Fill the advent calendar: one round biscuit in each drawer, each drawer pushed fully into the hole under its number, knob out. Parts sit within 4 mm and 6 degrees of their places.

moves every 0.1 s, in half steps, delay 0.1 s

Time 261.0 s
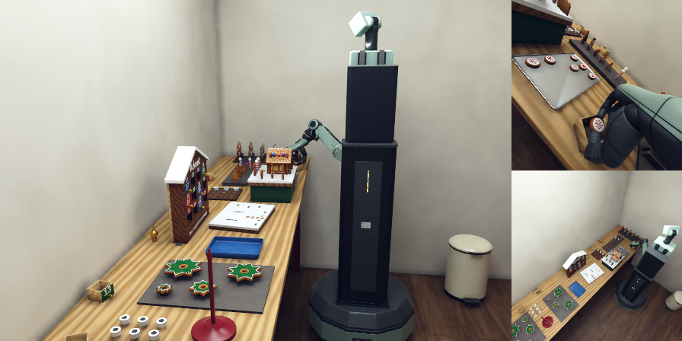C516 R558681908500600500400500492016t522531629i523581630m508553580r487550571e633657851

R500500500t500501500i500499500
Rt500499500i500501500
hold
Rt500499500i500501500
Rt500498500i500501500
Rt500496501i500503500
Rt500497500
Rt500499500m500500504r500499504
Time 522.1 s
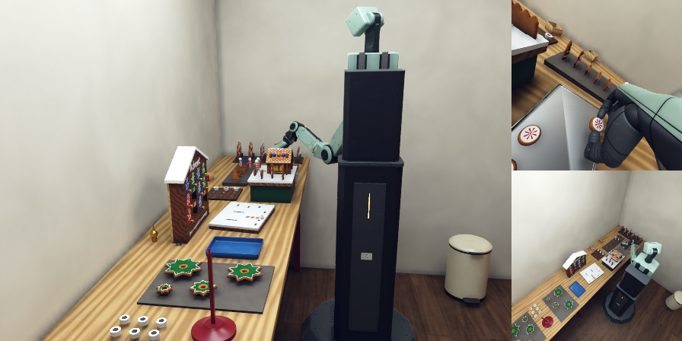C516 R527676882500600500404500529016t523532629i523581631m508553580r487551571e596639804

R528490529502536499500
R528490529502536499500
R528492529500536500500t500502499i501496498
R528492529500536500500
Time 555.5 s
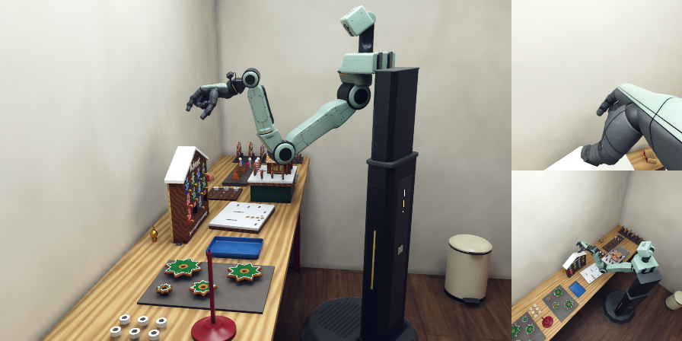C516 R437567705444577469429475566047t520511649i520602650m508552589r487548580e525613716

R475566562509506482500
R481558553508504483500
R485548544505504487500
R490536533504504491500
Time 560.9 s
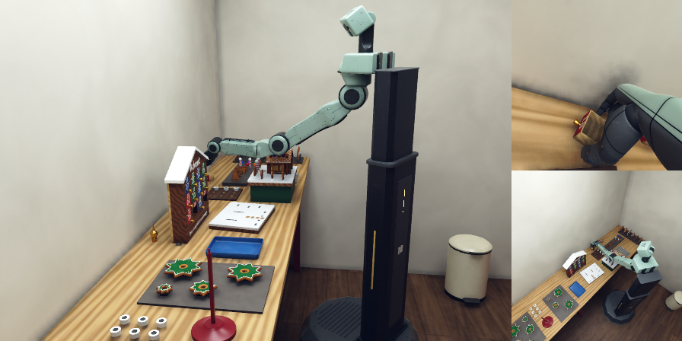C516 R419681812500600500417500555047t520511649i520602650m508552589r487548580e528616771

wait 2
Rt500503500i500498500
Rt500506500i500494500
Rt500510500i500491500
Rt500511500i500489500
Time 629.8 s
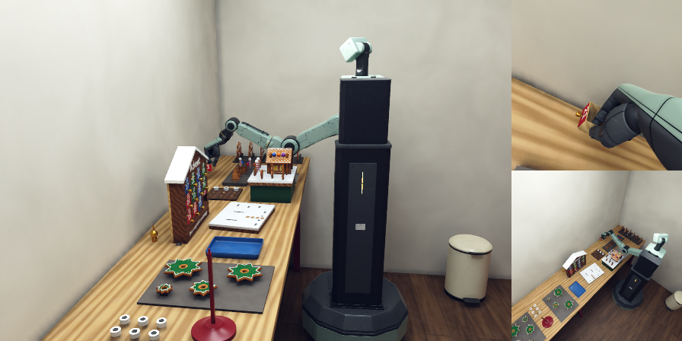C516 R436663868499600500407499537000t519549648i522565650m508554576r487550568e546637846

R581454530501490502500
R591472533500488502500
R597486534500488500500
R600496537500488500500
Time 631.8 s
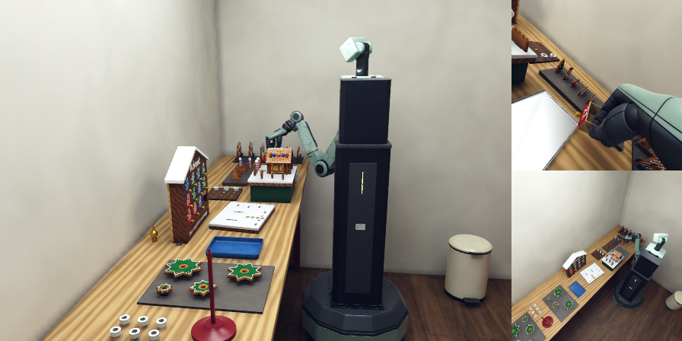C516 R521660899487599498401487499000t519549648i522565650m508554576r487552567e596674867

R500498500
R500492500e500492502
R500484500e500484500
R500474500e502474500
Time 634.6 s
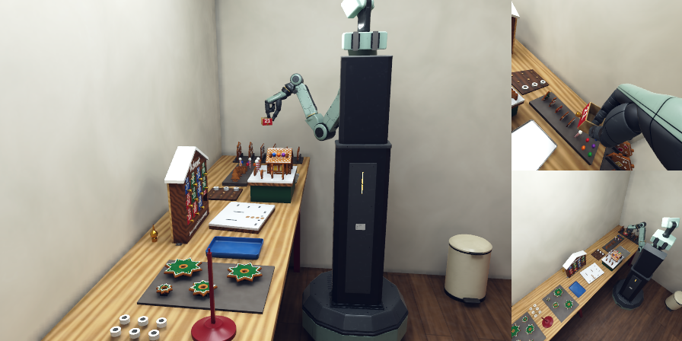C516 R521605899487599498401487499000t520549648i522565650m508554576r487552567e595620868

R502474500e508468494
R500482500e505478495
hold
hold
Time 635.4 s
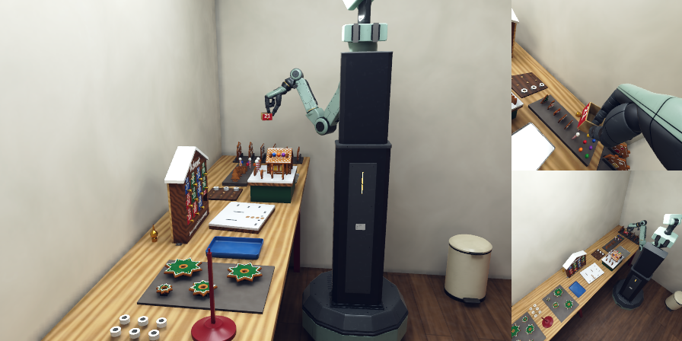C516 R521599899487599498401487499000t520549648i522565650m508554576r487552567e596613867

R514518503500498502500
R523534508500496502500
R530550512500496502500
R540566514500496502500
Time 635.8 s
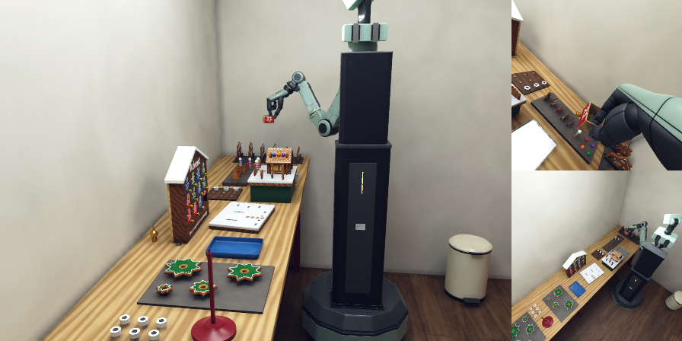C516 R525605900486599497401486497000t520549648i522565650m508554576r487552567e600616865

R546576515500494502500
R548580516500494502500
R550582516500494502500
R550582516500494502500
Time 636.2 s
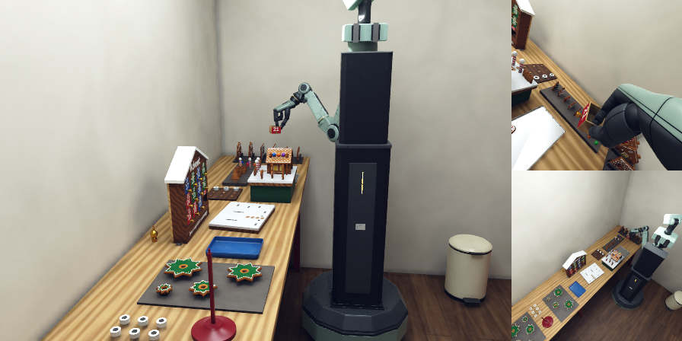C516 R535622903485599496401484493000t520549648i522565650m508554576r487552567e611622858

R549582518500494500500
R549580518500494500500
R550580516500494502500
R550580516501494502500
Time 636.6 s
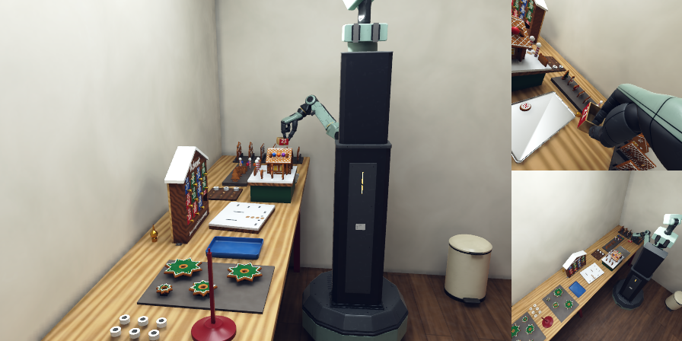C516 R546641907484598495402483488000t520549648i522565650m508554576r487552567e620625851

R550580516501494502500
R543574517500494502500
R538568513500494500500
R526554511
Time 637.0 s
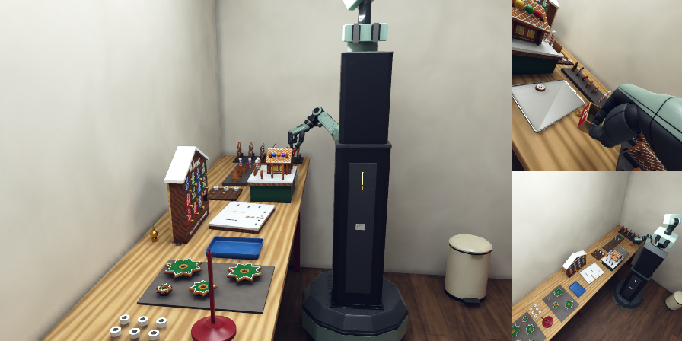C516 R556658911481598494403481483000t520549648i522565650m508554576r487552567e626627847

R515540506
R508530502
R502522499500498500500
R500512500
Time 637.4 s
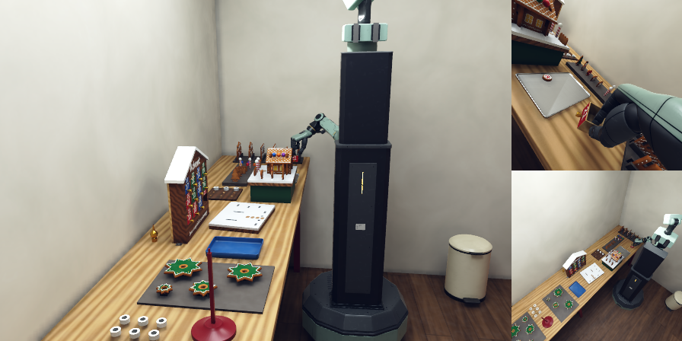C516 R559667912482598494403481482000t520549648i522565650m508554576r487552567e627627846

hold
hold
R500498498
R500500498
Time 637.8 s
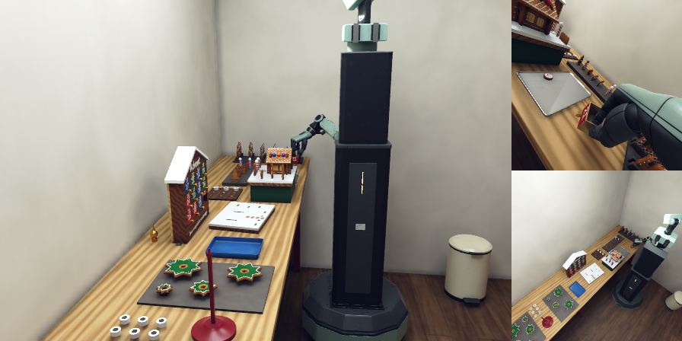C516 R559668912482598493404481482000t520549648i522565650m508554576r487552567e627627846

R500506500501500496500
R498512500501498494500
R496524501502494492500
R498536501502494490500
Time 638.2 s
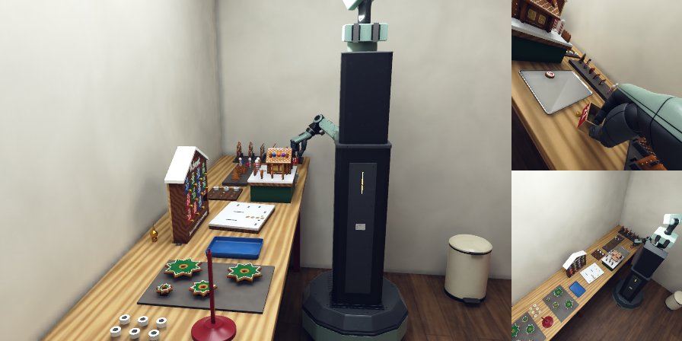C516 R559670912485599494403484480000t520549648i522565650m508554576r487552567e627627846

R498540501504496493500
R498536500503498497500
R500526500
R502518500t503509497i502489496
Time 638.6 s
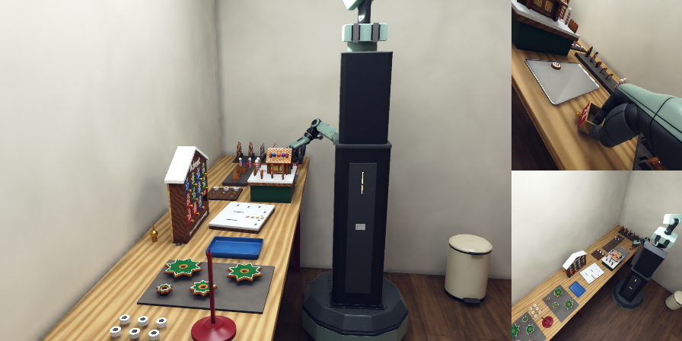C516 R559679912490599495403489477000t520549648i522565650m508554576r487552567e625627847

R500508500500500500500t501503499i501496499
Rt500499500i500501500
hold
hold
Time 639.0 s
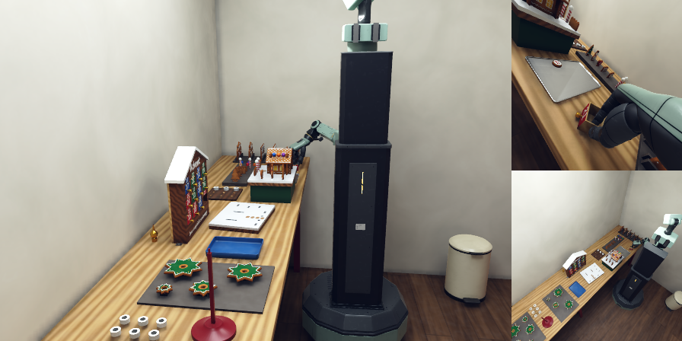C516 R559680912490599495403489477000t520547648i522566650m508554576r487552567e625627847

Rt500499500i499501500
Rt500497500i499503500
Rt500492500i499508500m500499503r500498504
Rt500491500i499509500m500500505r500497507
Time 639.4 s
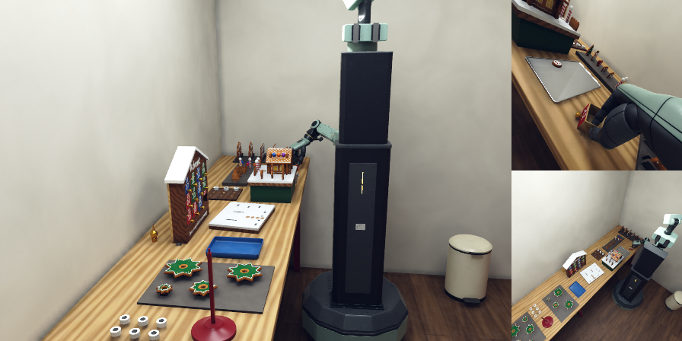C516 R559680912490599495403489477000t519545648i522568650m508554576r487552567e625627847

Ri499506500m500497507r500497508
Rm500499508r500498507
Rm500501505r500499505
R500498500m500501505r500500504
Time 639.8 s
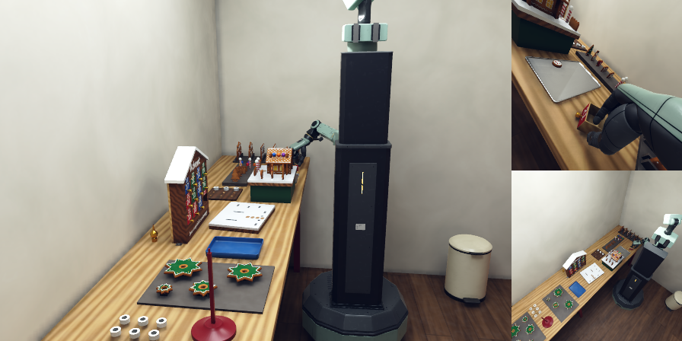C516 R559680912490599495403489477007t519537648i521576650m508551585r487548577e625627847

R500482500t500499501
R500462500m500500503
R500454500
R500458500
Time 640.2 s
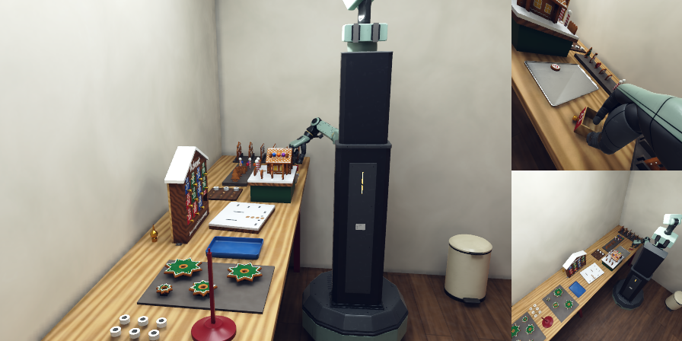C516 R559675912490599495403489477009t519536649i521576650m508552589r487549580e625627847

R500476500
hold
hold
hold
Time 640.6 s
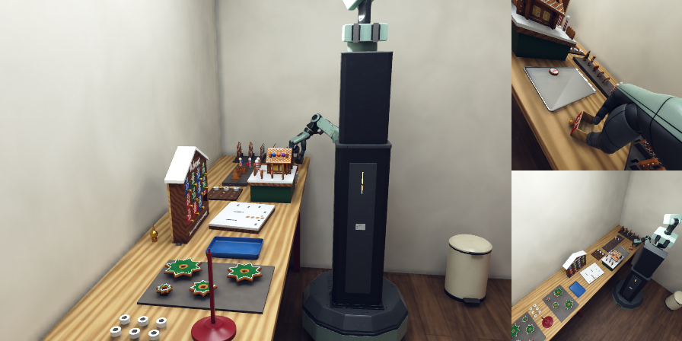C516 R559670912490599495403489477009t519536649i521576650m508553589r487549580e625627848

hold
Rt500499500i500503501
Rt500489502i499515503
Rt500471502i499528502
Rt500463500i499540498
Rt501464497i500531496
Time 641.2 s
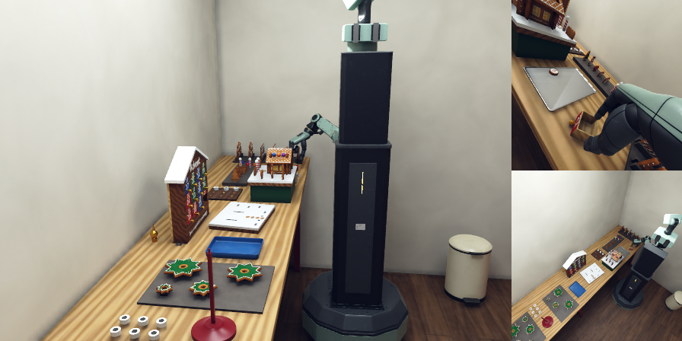C516 R559670912490599495403489477038t519517651i520597653m508553589r487549580e625627848

Rt500476496i500521496
hold
hold
hold
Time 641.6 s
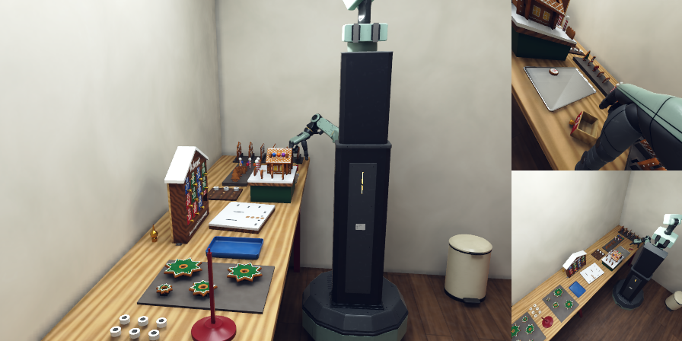C516 R559670912490599495403489477082t519488648i519625648m508553589r487549580e625627848

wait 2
R496500491t500506502i500493502
R491500479500502498500t500510502i500490502
R483502459501504496500t500512501i500488501
R475504440503504497500t500511500i500489500
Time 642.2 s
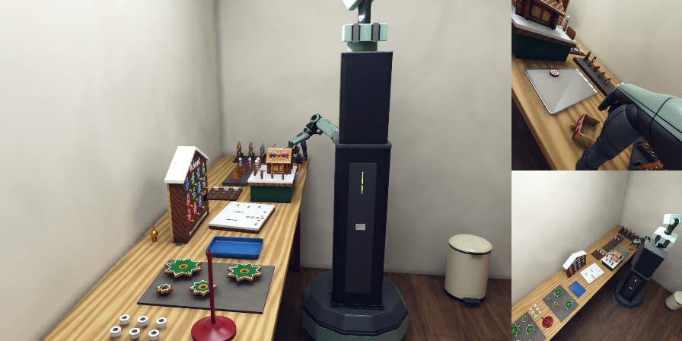C516 R557671909491599496403490478071t519494649i520617650m508553589r487549580e626627846

R467504424503506497500t500509499i500490499
R461504414501508496500t500509500i500490499
R460504410501506496500t500508499i500490493
R461504408500506498500t501509494i501490488
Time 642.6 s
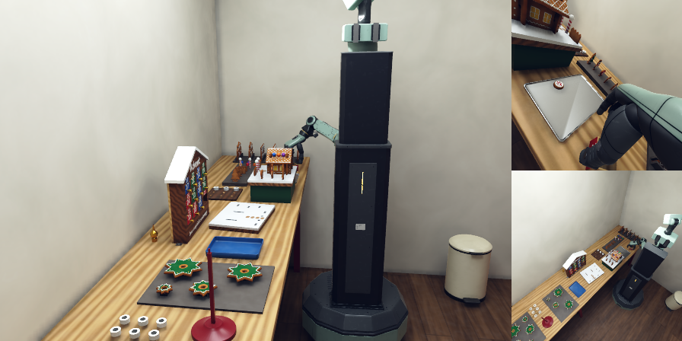C516 R550672891494600497402494483052t519507649i520603649m508553589r487549580e629629834

R461504408500508498500t501511486i502490484
R461504408501508496500t501510484i502491488
R461502408501506496500t501505489i501496493
R462502412500506498500t501505492i500498497
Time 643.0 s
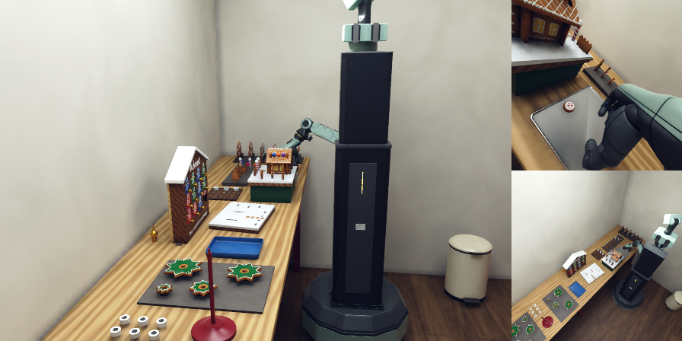C516 R541672871498600499401498488031t521520634i522589632m508553589r487549580e636629826

R465504424500506498500t500503497
R474510440500504498500t501506497i501497499m500500499r500500498
R484520463t500500499i500499500m500500501r500500501
R494528484t500499501i500499500r500500501
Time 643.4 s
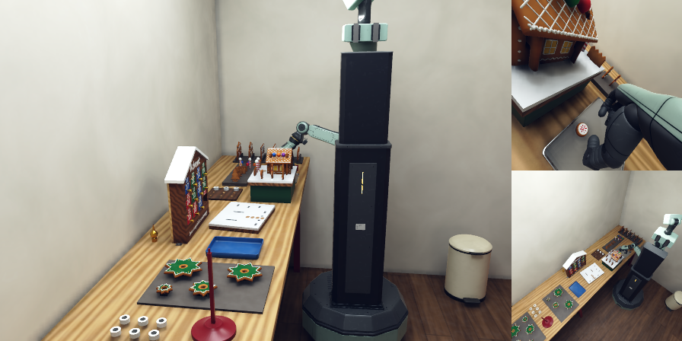C516 R534674855501600501400501492025t522525629i522587630m508553589r487549579e640629824

R497528495t500503499i500496499m500500498r500500498
R500524500t501500500i500501501m499500500r499500500
R500514500500502500500i500502501r500500501
Rr500500502
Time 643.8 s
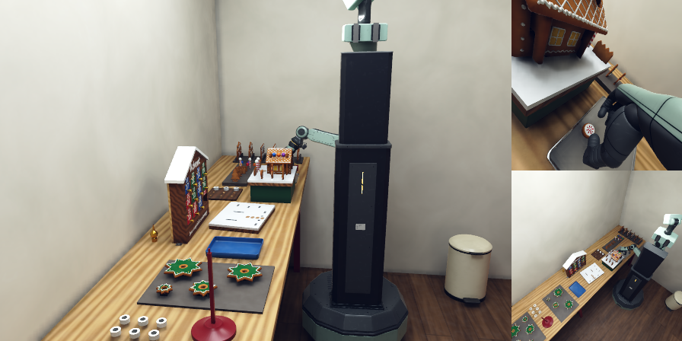C516 R534680854500600500400500492024t522526629i522586630m508553589r486548579e641628824

Rm500500501
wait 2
R500504500
R500512502
R500522502500498502500
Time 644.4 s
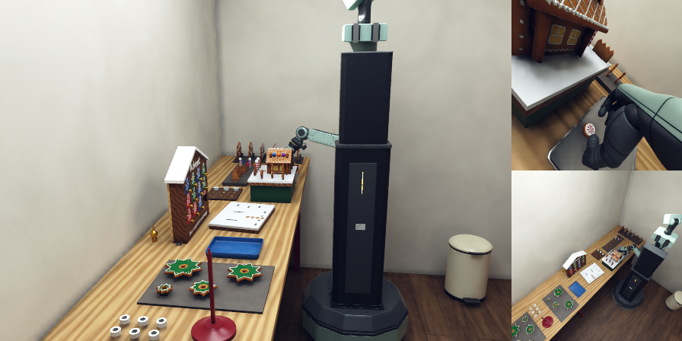C516 R534680854500600500400500493026t523525629i522588631m507552590r487549580e641628824

R500528502
R500534500
R500532500
R500522500
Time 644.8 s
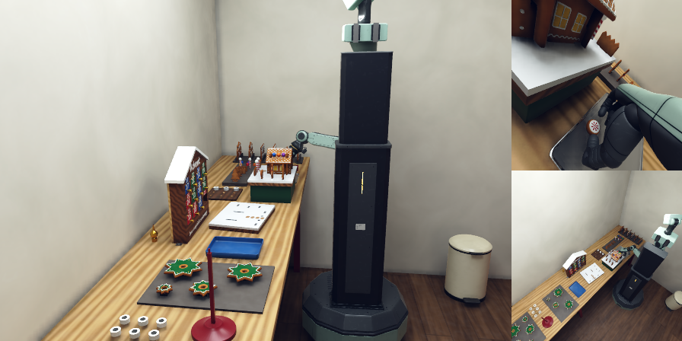C516 R534687854500600500400500492026t523525629i522588631m507552590r487549580e641628824

R500514500
hold
hold
Rt500502499i500499500
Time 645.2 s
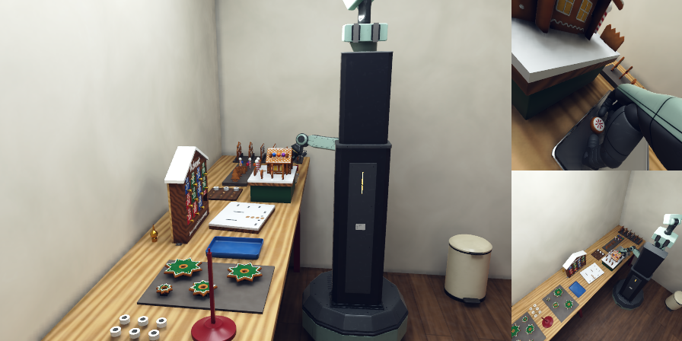C516 R534690854499600500400499492026t523525629i522587630m507552590r487549580e641628824

Rt500506499i500495500
Rt500509500i501492501
Ri500496501
Rt500501500i500499500m500500498r500500498
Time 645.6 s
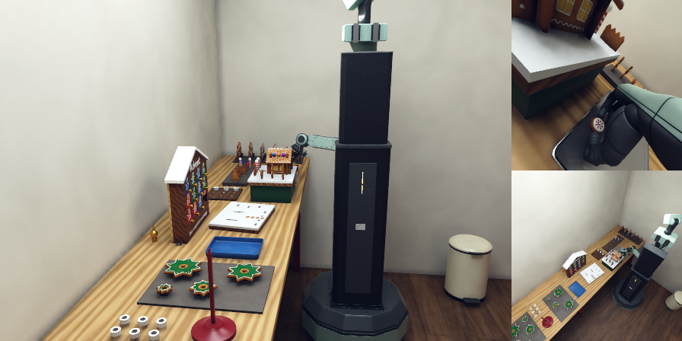C516 R533690854499600500400499492017t523531629i523582630m508552590r487549580e641628824

Ri500500499m500499496r500500496
R500504500t500500499i500498499
Rt500502499m501500496r500500496
Rm501500496r500500497
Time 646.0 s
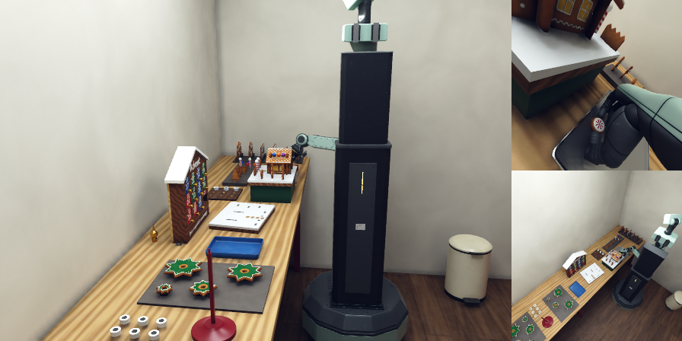C516 R534690854499600500400499492017t522531628i523582629m508552586r487549576e641628824

Ri500498500m500500496r500500497
Rt500502500m500500497r500501497
Rm500501498
R500500500m500501498r500501498
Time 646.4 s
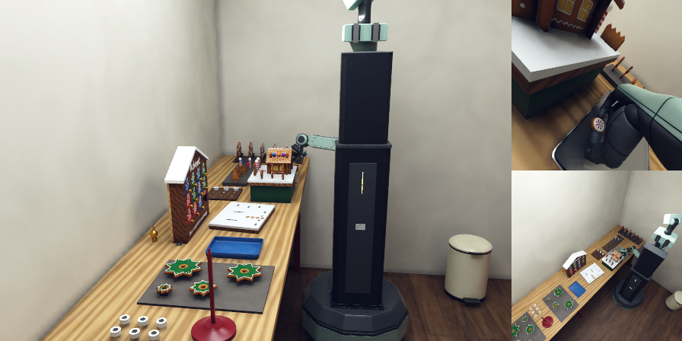C516 R534690854499600500400499492016t522531628i523581629m508552582r487549572e641628824

R500498500t500503499
R500494500
R500492500t500502499i500498500m500500501r500500501
R500488500t500501500
R500484500
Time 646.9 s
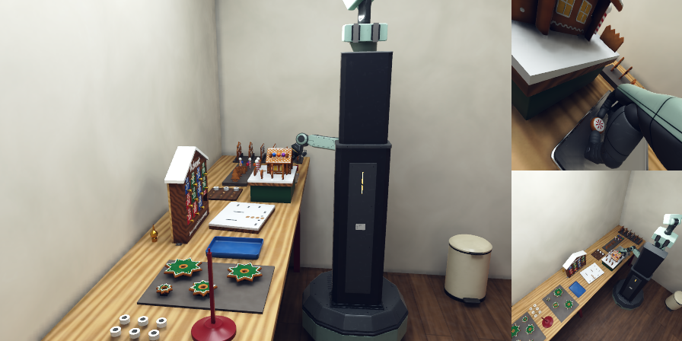C516 R534689854500600500400500492016t522532628i523581630m508553580r487550571e641628824

R500472502m500500501r500500501
R501462504500504500500
R503466511500512500500
R506480518500520500500
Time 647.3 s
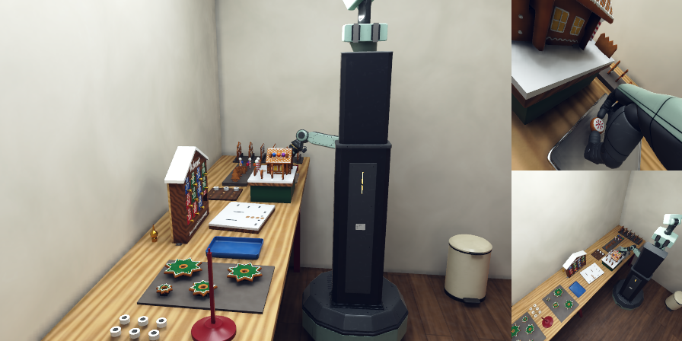C516 R534683855499600500400499493016t522532629i523581630m508553582r486550572e641628824

R510488525500528500500
R513490532500534500500
R512490534500536500500
R510490533500536500500
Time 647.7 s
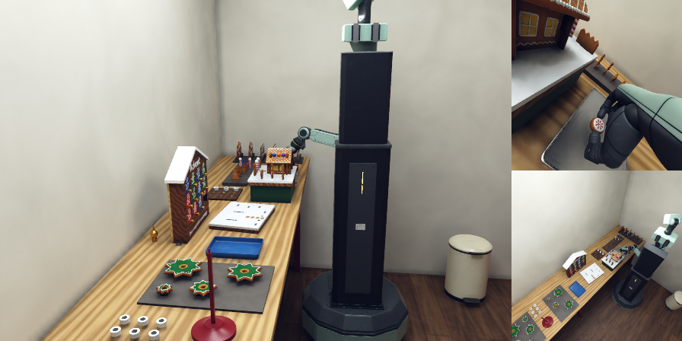C516 R536680860499600500401499514016t522532629i523581630m508553582r486550573e644628823

R511494531500536498500
R511494531500536498500
R512494534502536500500
R512494534502536500500t500502499i500497499
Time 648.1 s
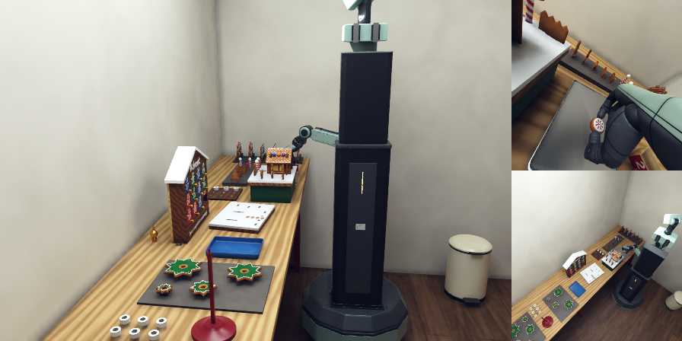C516 R538678868500600499409500541016t522532629i523581630m508553582r486550573e645628822

R513494532500536498500t500503499
R512494534500536498500m500500499r500500499
R510492533502536499500
R510492533502536500500
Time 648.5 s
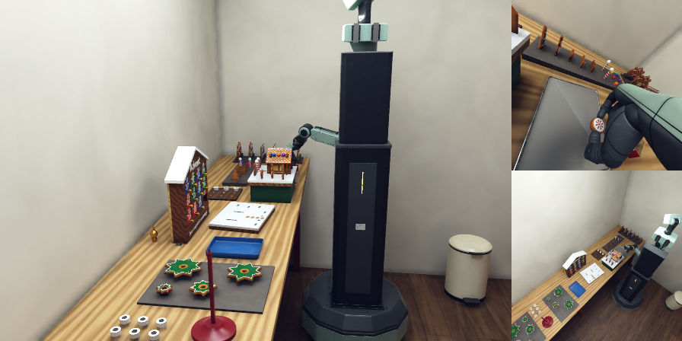C516 R541676875500600499424500565016t522532628i523581630m508553582r486550573e644628823

R511492531500536500500
R513492532500536498500
R512492534502536499500
R510492533502538499500
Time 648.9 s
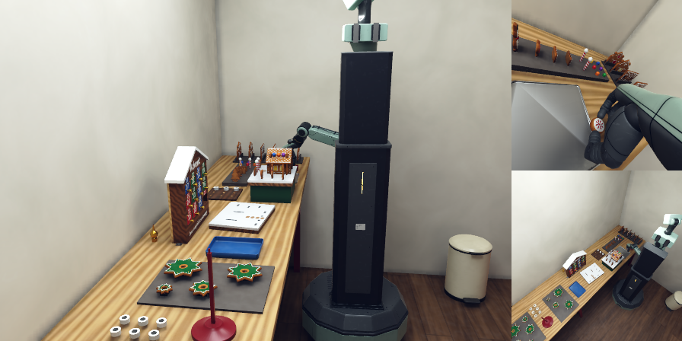C516 R544674883499600499446500584016t522532628i523581630m508553581r487550572e642628824

R510490533500536498500m500500499
R510488533500536500500
R512488534500536500500
R513490532500536498500
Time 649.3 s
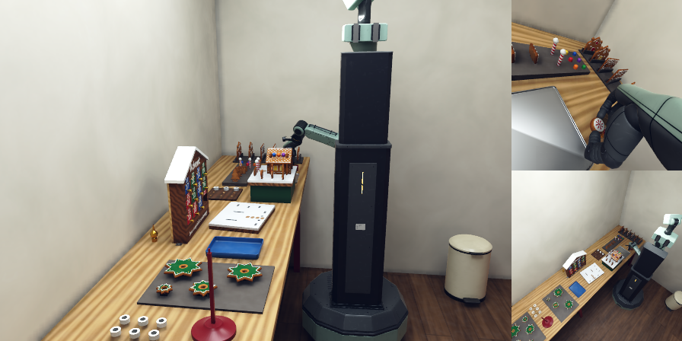C516 R546672891499600500472500596016t522532628i523581630m508553580r487550572e636629826

R510490533500536498500
R510490533500536498500m500500501
R512488534500536498500t501502500
R512490534500536498500
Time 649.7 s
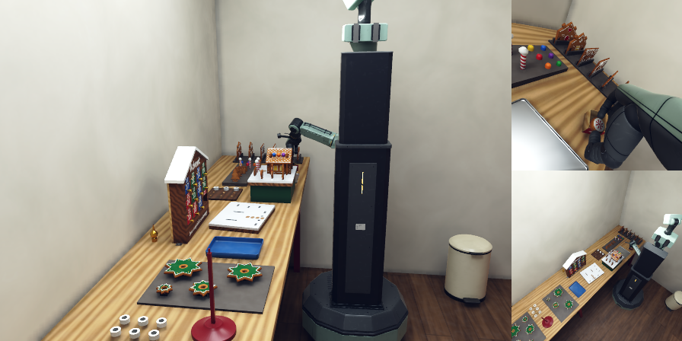C516 R549670898500600500500500600016t522532628i523581630m508553580r487550572e629629830

R510490533500536500500
R511490531500536500500m500500501r500500501
R511494530500534498500
R508500525500528498500
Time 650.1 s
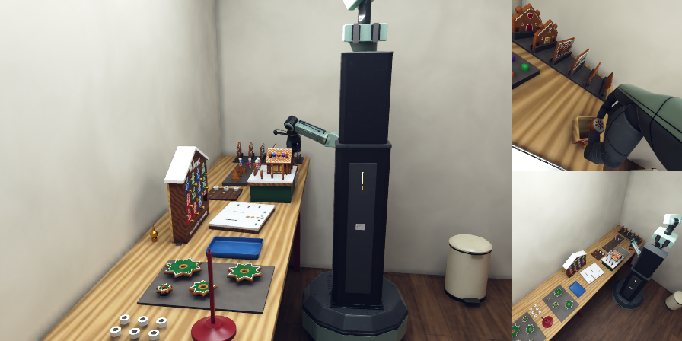C516 R552668906499600500528500596016t523532629i523581630m508553581r487550572e621628834

R506510518500518498500
R504520509500510500500
R501526502
R502526500
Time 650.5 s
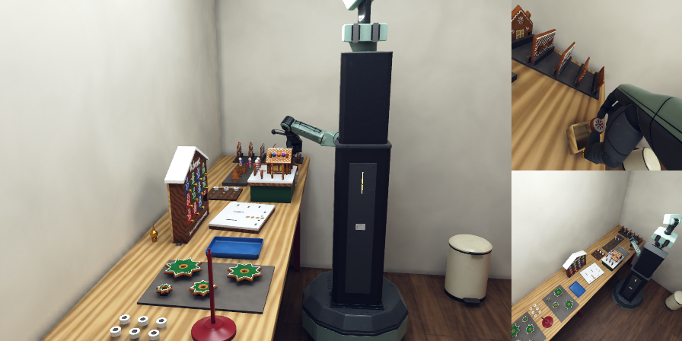C516 R553670910500600500543500590016t523532629i523581630m508553582r486550573e617627837

R500514500
hold
hold
R500500498
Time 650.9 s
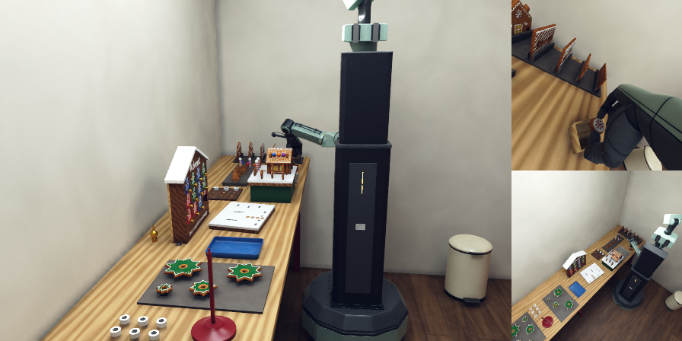C516 R553673910500600500543500590016t523532629i523581630m508553582r486550573e618627837

hold
hold
R500504502
R500508502
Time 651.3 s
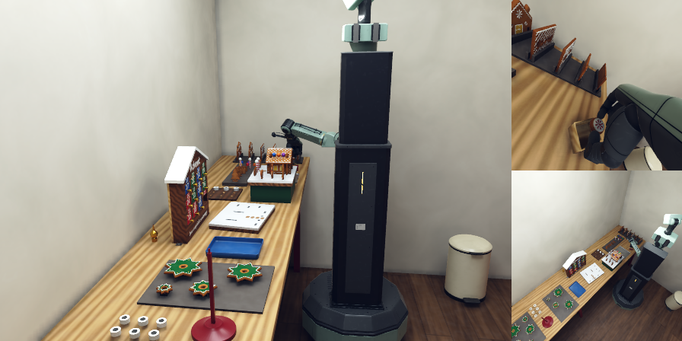C516 R553673910500600500543500590016t523532629i523581630m508553582r486550573e618627837

R500514500
R500522498500498500500
R499526498
R500524500
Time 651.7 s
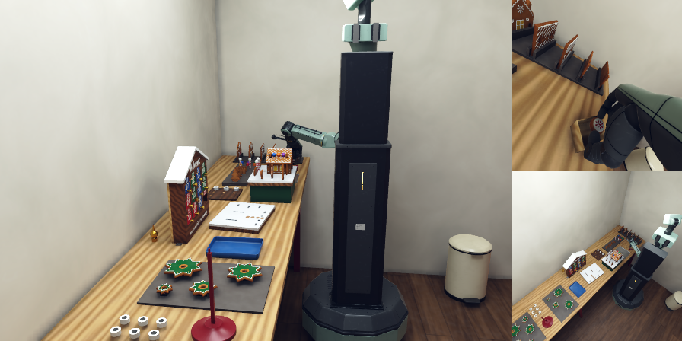C516 R553677909500600500542500591016t523532629i523581630m508553582r486550573e618627837

R500516502
R500510500
hold
Ri500499500
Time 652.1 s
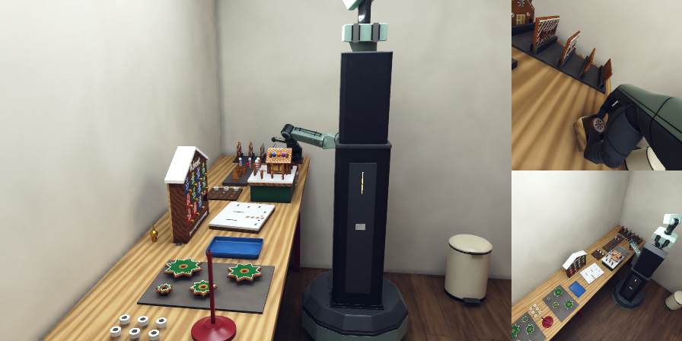C516 R553681910500600500542500591016t523532629i523581630m508553582r486550573e618627837

Rt500501500
Rt500499500i500501500
hold
Rt500499500i500501500
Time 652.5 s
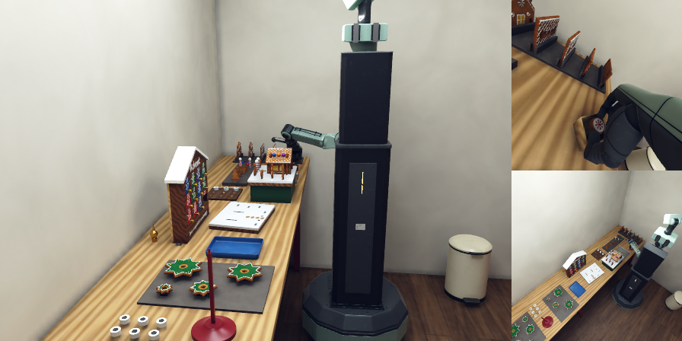C516 R553681910500600500542500591018t523531629i523582630m508553582r486550573e618627837

Rt500498500i500501500
Rt500496501i499503500
Rt500497500
Ri500502500
hold
